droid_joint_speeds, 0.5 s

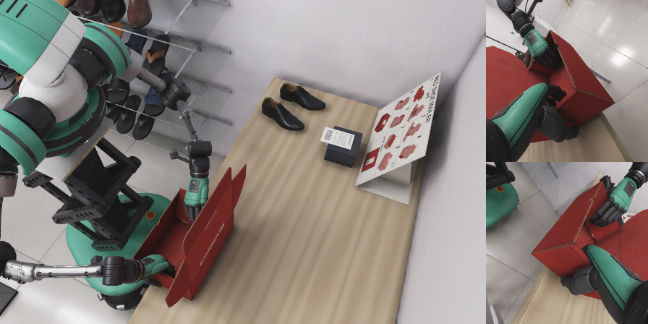R joints 21 52 -21 103 75 -68 -73, 478 -267 806, 30 -15 -94, 8 99 -14, 4, tips 14 39 123, 20 58 123, 4 58 124, -12 59 121, -27 59 109. L joints 42 25 -49 98 57 -65 -47, 489 -12 826, 29 0 -96, -1 100 -1, 57, tips 15 -14 125, 21 -87 126, 4 -84 125, -13 -81 122, -27 -83 110. Torso joints 252. Base. Camera 864 -555 1952, -23 56 -80, 92 40 1

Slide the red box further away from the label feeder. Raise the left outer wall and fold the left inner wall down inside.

[0.00, 0.00, 0.00, 0.00, 0.00, 0.00, 0.00, 1.00, 0.000, 0.000, 0.000, 0.000, 0.000, 0.000, 0.000, 0.000, 0.000, 0.000, 0.000, 0.000, 0.000, 0.000, 0.000, -0.01, 0.04, 0.02, 0.02, 0.03, 0.00, -0.02, 0.55, 0.000, -0.013, -0.002, 0.000, 0.010, -0.001, 0.000, 0.008, -0.001, 0.000, 0.000, 0.000, 0.000, 0.010, 0.000, 0.000, 0.000, 0.000, 0.000]
